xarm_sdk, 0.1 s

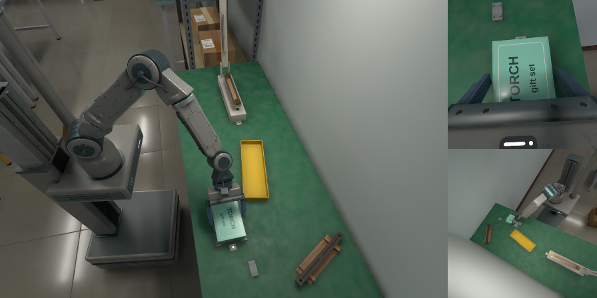R 554 -255 45, 9 -60 -79, -99 -15 0, 110. Base. Camera 520 -583 888, 4 61 -79, 100 -6 0
arm.set_servo_cartesian([554.2, -255.4, 45.2, -179.9, -37.5, -81.2])
arm.set_gripper_position(850)
base.move(0.0, 0.0, 0.0)

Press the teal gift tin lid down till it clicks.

arm.set_servo_cartesian([554.8, -256.2, 49.1, -180.1, -37.5, -81.2])
